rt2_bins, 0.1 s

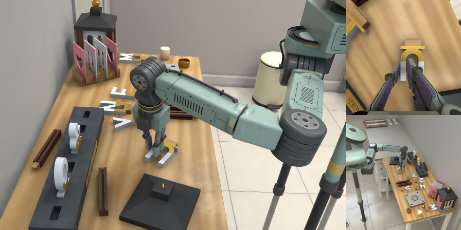R 646 128 834, -8 -14 -99, -85 53 0, 19. Base. Camera 673 947 1489, -7 -83 -55, -100 4 7

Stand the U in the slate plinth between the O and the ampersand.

0 128 127 128 116 135 128 216 128 128 128
